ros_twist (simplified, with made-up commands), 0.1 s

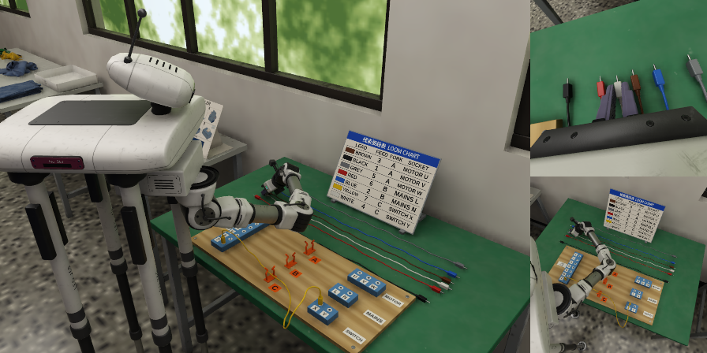R 339 649 29, -54 46 -70, 64 77 1, 12. Base. Camera 608 -1119 1080, -13 87 -48, 99 12 -5

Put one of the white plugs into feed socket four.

twist: {linear: {x: 0.031, y: -0.044, z: 0.135}, angular: {x: -0.32, y: -0.36, z: 0.04}}
gripper: {position: 0.000}
cmd_vel: {linear: {x: 0.000, y: 0.000}, angular: {z: 0.00}}
